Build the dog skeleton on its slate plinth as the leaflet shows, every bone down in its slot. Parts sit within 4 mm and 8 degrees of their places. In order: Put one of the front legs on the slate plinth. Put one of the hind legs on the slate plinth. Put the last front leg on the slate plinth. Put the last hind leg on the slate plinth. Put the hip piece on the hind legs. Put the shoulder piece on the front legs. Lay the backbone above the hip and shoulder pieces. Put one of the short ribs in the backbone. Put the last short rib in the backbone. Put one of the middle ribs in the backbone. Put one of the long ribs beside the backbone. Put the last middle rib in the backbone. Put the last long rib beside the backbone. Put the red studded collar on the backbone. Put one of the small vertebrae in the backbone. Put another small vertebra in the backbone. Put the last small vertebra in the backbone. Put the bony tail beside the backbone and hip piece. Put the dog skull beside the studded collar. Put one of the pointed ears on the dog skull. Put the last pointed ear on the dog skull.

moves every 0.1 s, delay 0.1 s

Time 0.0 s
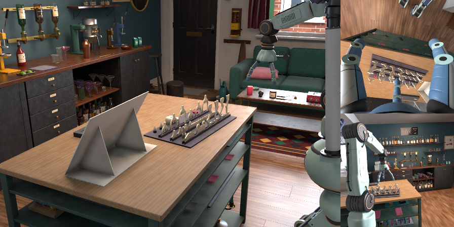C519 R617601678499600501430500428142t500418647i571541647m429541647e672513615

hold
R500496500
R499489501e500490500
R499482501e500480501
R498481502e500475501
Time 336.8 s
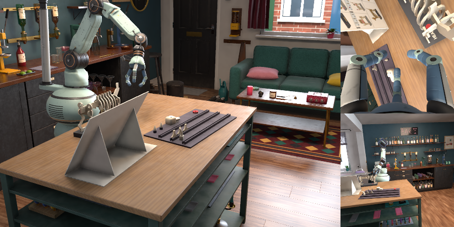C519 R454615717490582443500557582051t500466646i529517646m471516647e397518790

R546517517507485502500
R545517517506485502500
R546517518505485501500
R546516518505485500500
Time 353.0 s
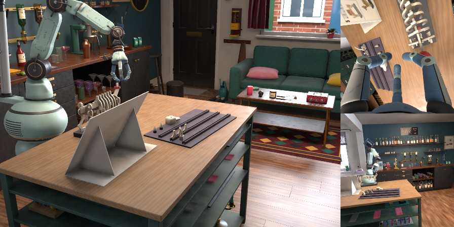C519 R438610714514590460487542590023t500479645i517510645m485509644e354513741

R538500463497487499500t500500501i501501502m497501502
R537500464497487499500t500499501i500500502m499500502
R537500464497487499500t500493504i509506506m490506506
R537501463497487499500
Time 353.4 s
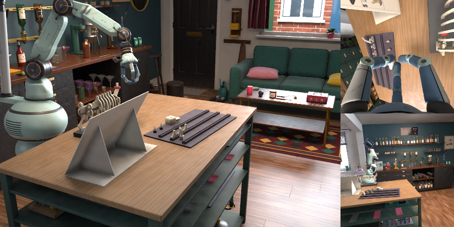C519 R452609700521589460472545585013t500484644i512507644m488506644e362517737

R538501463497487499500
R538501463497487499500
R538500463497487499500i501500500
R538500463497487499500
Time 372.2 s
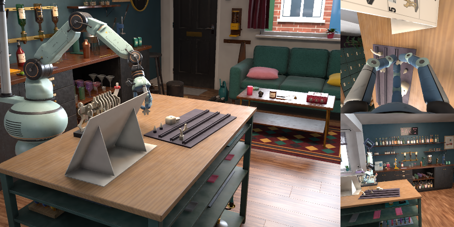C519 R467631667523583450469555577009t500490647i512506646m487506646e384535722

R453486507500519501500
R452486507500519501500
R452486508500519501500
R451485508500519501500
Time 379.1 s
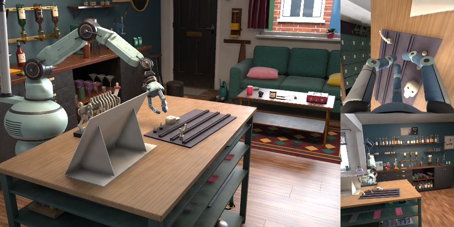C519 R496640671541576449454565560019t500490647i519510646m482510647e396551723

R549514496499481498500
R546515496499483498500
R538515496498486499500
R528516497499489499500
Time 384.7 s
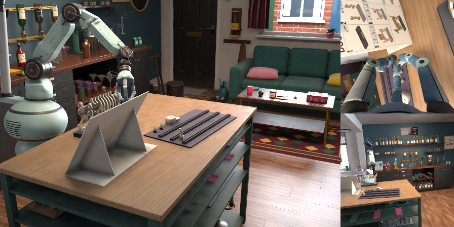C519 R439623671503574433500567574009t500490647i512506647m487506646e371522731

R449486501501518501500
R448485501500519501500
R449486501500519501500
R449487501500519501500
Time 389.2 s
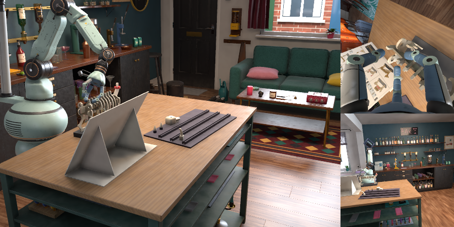C519 R397623673471574439537568564045t500461647i523513646m477513646e359515732

R501476499499502498500
R504473498499505496500
R507473496500508493500
R511474495500510490500
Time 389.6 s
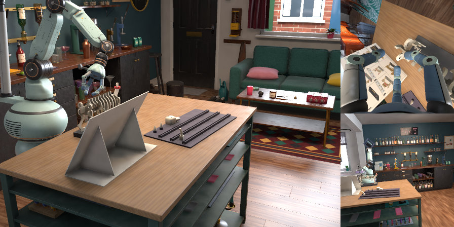C519 R399614672471575440544566561045t500461647i523513646m477513646e354513733

R512474494499512488500
R513475494499513487500
R513475494499514487500
R513476494499513487500
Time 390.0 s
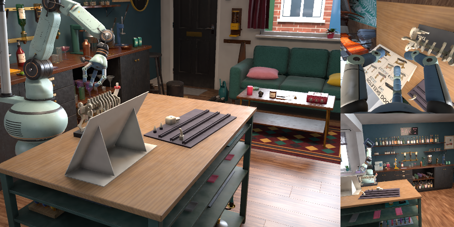C519 R405601670475580445568555549045t500461647i523513646m477513646e349511732

R513478494499513486500
R512482494500513486500
R512487494500513487500
R513492494499514487500
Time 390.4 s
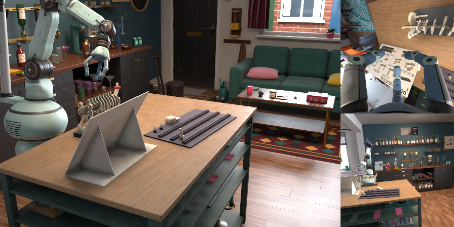C519 R410593667481584449586539533045t500461647i523513646m477513646e348510731

R513497494499514486500
R513499494499513486500
R512500494499513487500
R513500494499513487500
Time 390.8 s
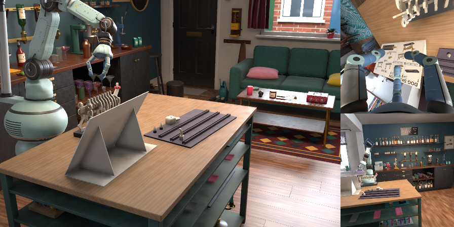C519 R415592665487586451596523516045t500461647i523513646m477513646e348510730

R513500494499513486500
R513500495499513486500
R512500495500513486500
R513500494500513486500
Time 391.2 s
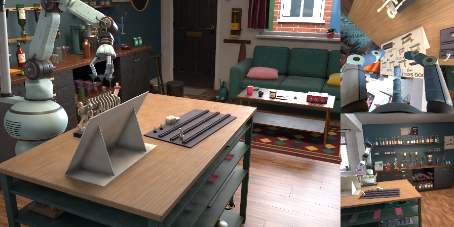C519 R422593662496588452600501494045t500461647i523513646m477513646e350511729

R513500494499513487500
R512500495499513487500
R513500495499513486500
R512500494499513486500
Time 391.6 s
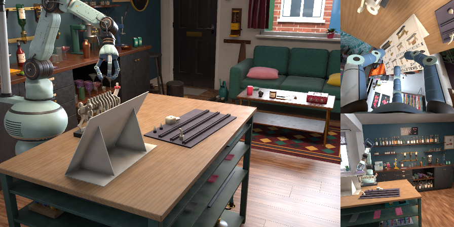C519 R428592660504587451595481474045t500461647i523513646m477513646e351512728

R513501494499513486500
R513500494500513486500
R513500495500513486500
R512500495499514486500
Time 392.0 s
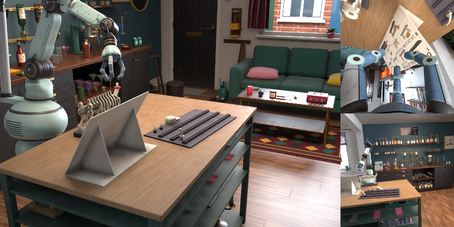C519 R433592657512585449582462456045t500461647i523513646m477513646e352512727

R513500495499514487500
R513500494499513487500
R513501494499513486500
R513501495499513486500
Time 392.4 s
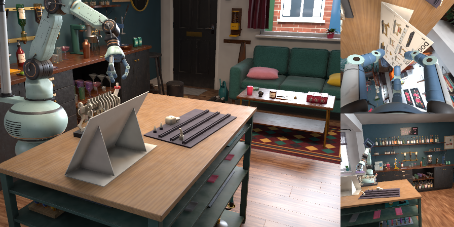C519 R439592655518581445562447442045t500461647i523513646m477513646e355513726

R513500495499513487500
R513500495499513487500
R513500495500513486500
R513500495501513486500
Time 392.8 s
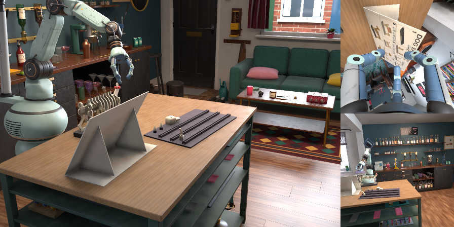C519 R444593653522578441541438433045t500461647i523513646m477513646e357514725

R513500494502514488500
R513500494505514489500
R514500494507514490500
R513500494509514490500
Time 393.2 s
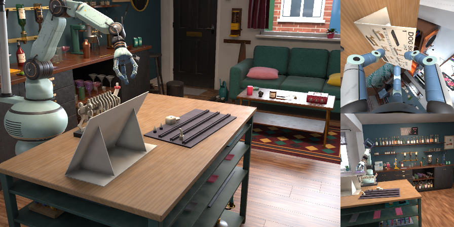C519 R451592650522577441511438423045t500461647i523513646m477513646e362517723

R513499494509513490500
R513499494509513491500
R513500494509513491500
R513500493509514491500
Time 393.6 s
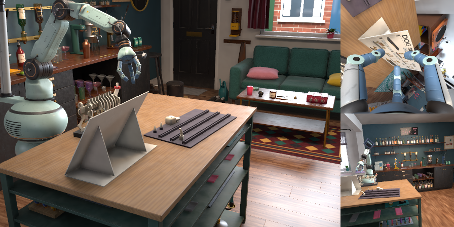C519 R456592647523582447486449415045t500461647i523513646m477513646e367521719

R513500493509514491500
R514500494509513490500
R513500494509513490500
R513500494509514490500
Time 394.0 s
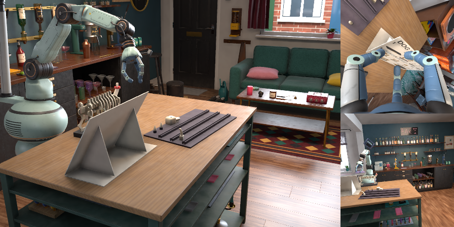C519 R462592645524586454462465414045t500461647i523513646m477513646e372525714

R513500494509514491500
R513500494509513491500
R513500493509513490500
R513499493509513490500
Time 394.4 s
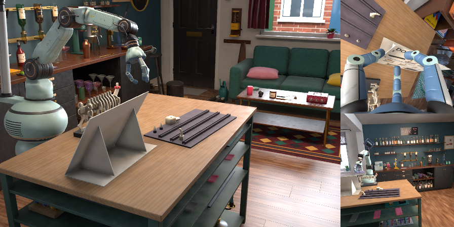C519 R468592642528588461441483421045t500461647i523513646m477513646e375530709

R512500494509514491500
R513500494510514490500
R513500494509513490500
R513500494509514491500
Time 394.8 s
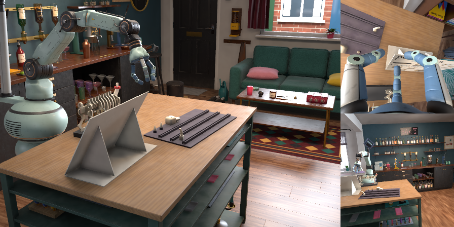C519 R474592640533589467425503434045t500461647i523513646m477513646e379535705

R513500494509514491500
R513501494509514490500
R513500494509513490500
R513500494509513490500
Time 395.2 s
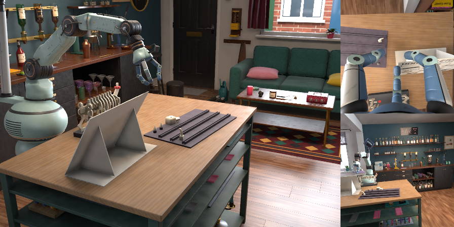C519 R479592638538588472416520450045t500461647i523513646m477513646e381539702

R513500493509514490500
R513502494509514491500
R513504494509513491500
R513508494509513490500
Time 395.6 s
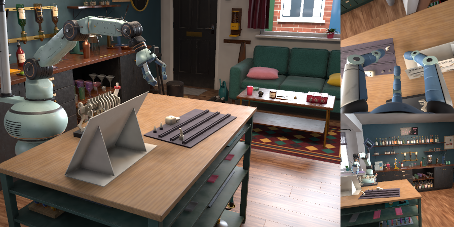C519 R485593635546586476412540475045t500461647i523513646m477513646e384545697

R513512494509514490500
R512515495509514490500
R513517495509513490500
R513517494509513491500
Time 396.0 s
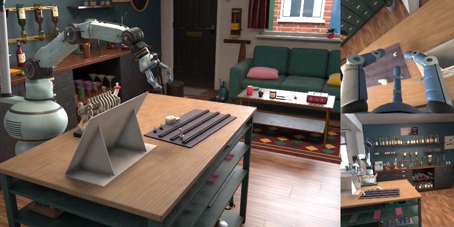C519 R490598633552582477415553496045t500461647i523513646m477513646e385548695

R512515494509513492500
R507510497505508495500
R502503499
R500500500500500499500
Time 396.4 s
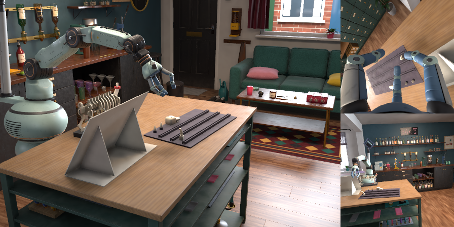C519 R494603631557579477421560514045t500461647i523513646m477513646e387552693

hold
hold
R504506498503505497500
R508511497506509494500
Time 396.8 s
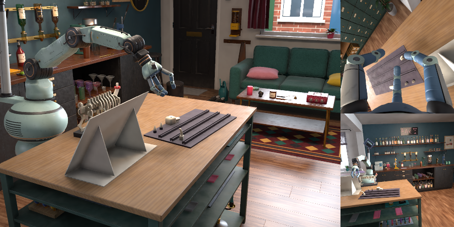C519 R495604630558578477423562517045t500461647i523513646m477513646e387552693

R508511497506508494500
R506507498504505496500
R503503499502503498500
hold
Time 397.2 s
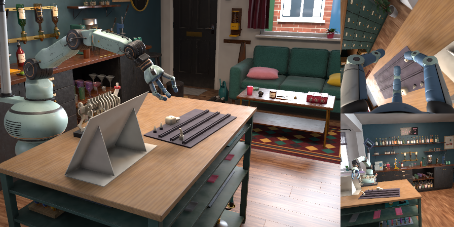C519 R498607629561576477429565527045t500461647i523513646m477513646e388554692

hold
B501500500
B510500500
B525499500
B539499501
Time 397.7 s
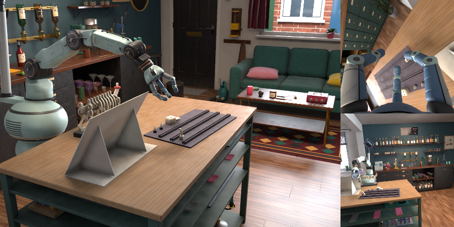C519 R498607630561576477430565528045t500461647i523513646m477513646e390555696

B545499501
R501500503 B541499501
B529499501
hold
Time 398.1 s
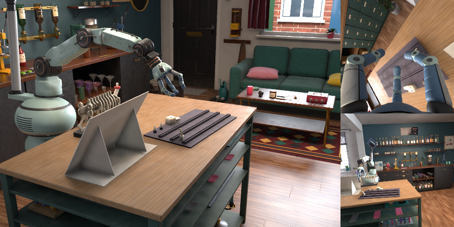C519 R508607647561576476429565527045t500461647i523513646m477513646e397554709

hold
hold
hold
hold
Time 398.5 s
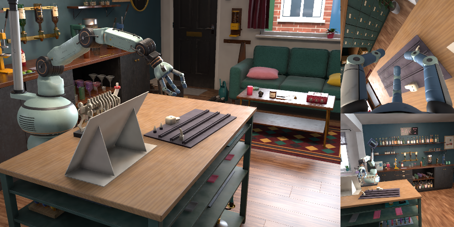C519 R508607648561576477429565528045t500461647i523513646m477513646e398554711

hold
hold
hold
R500505500
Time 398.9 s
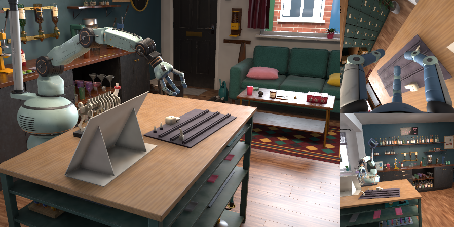C519 R508607649561576477429565528045t500461647i523513646m477513646e398554712

R500513501
R500524501
R500534500
R500542500
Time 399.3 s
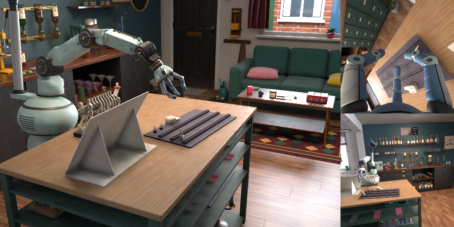C519 R508614649561576477429565528045t500461647i523513646m477513646e399556711

R500546500
R501547500
R501546500
R502540500
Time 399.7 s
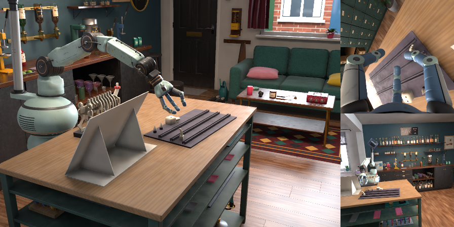C519 R509634649561576477429565528045t500461647i523513646m477513646e402563710

R502533499
R502521499
R502511499
R502505499
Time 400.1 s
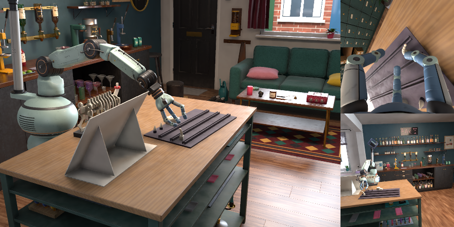C519 R509646649561576477429565528045t500461647i523513646m477513646e404569709

hold
R500500500
hold
hold
hold
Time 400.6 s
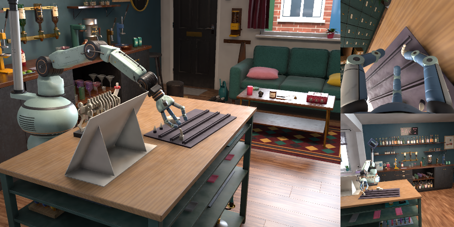C519 R510647648561576477429565528045t500461647i523513646m477513646e404570709

hold
R500505499
R502511498
R505517497
R507522497
R508524497
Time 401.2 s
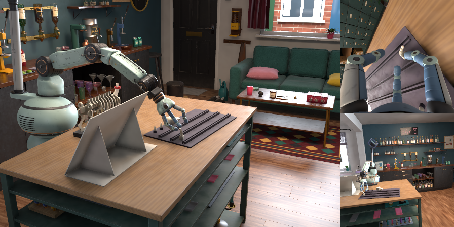C519 R511651648561576477429565528045t500461647i523513646m477513646e405574708

R508523497
R506517498
R503510499
R502504500
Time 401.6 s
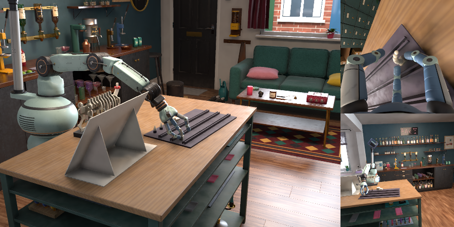C519 R514661646560576477429565528045t500461647i523513646m477513646e407586706

R501501500
hold
hold
Ri495497501m505497501
hold
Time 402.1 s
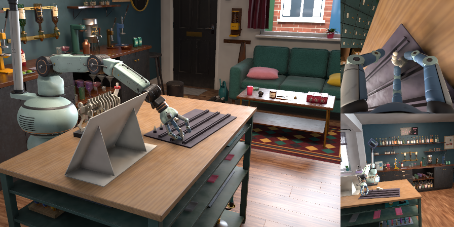C519 R514662646561576477429565528044t500461647i522513647m478513647e407588706

Rm506497500
Ri495497499m505497499
hold
Ri494496498m505498499
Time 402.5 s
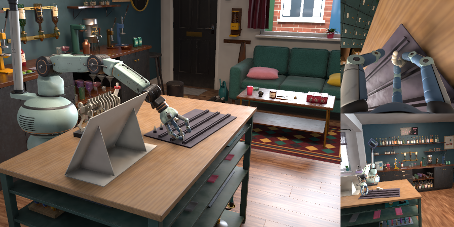C519 R514662646561576477429565528037t500461647i518510647m482510647e407588706

Ri492496498m507498498
Rm509498498
Ri491497497m510498497
Ri489499496m511498496
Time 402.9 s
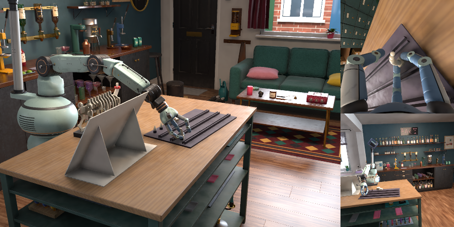C519 R514662646561576477429565528035t500461647i517508648m484508648e407588706

Ri488500495m512499495
hold
hold
R500496500
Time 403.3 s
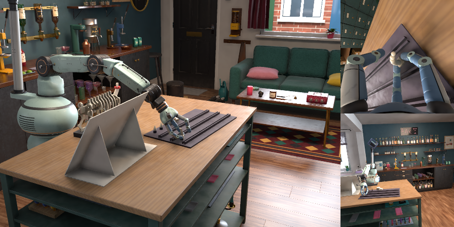C519 R514662646561576477429565528035t500461647i517508647m484508647e407588706

R500491500
R499484500
R499477500
R498469500500500499500
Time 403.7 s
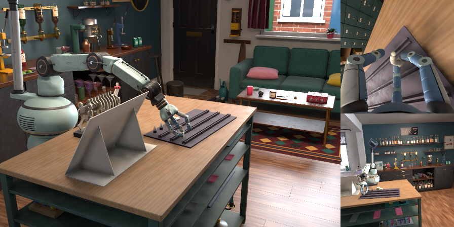C519 R514657646561576477429565528035t500461647i517508647m484508647e407585706

R497462500500499499500
R494457500499499498500
R492452499498499498500
R491449500498499497500
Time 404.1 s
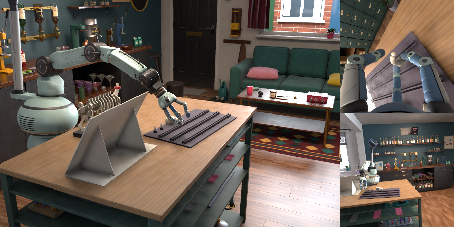C519 R512637646563574476431568526035t500461647i517508647m484508647e403568708

R490450500497499497500
R490449500497499497500
R490449500498499497500
R488451501498499498500
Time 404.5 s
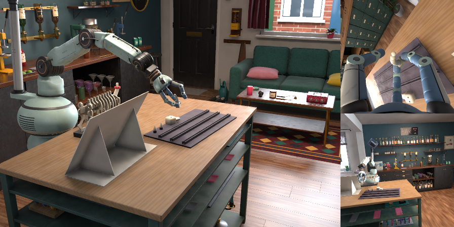C519 R508617646567570474434572522035t500461647i517508647m484508647e398555711

R485456502499498498500
R477471505500498500500
R468484508501498502500
R460497512503498505500
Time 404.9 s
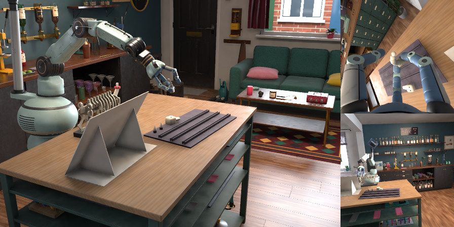C519 R500602648568568475434573520035t500461647i517508647m484508647e391542714

R454506514504498506500
R452509514504498506500
R450509514503498505500
R450507513503498505500
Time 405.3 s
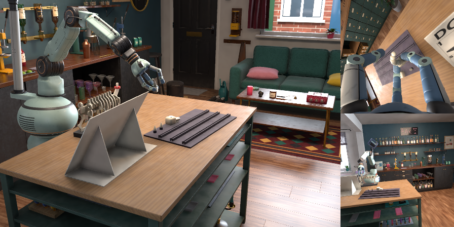C519 R477604655564575480428567521035t500461647i517508647m484508647e377526721

R449506512503498504500
R450505511503499503500
R448504510
R449502509
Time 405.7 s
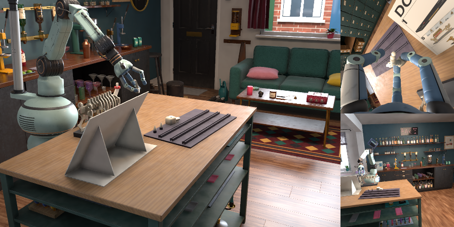C519 R455606660561577484426563522035t500461647i517508647m484508647e365517726

R448501507
R448500504500501500500
R448499502500503500500
R448498500499504499500
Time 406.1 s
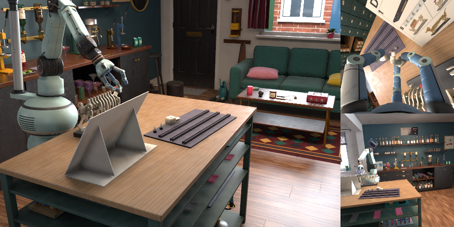C519 R432606662561577482427564523035t500461647i517508647m484508647e353511733

R449498498498505499500
R450500496498505499500
R451503496498506499500
R452510497499507500500
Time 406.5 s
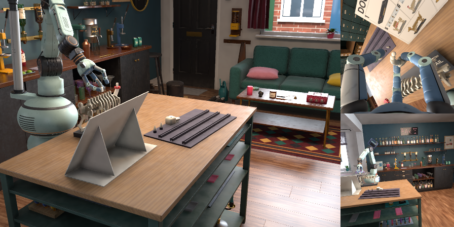C519 R411606661562574475431567527035t500461647i517508647m484508647e342507739

R455517499501507501500
R463521500502506501500
R473523500502504501500
R484519500501503501500
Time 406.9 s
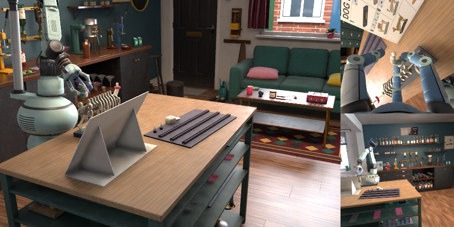C519 R394614661559575471433566534035t500461647i517508647m484508647e339507738

R493512500
R498506500
hold
R500500500
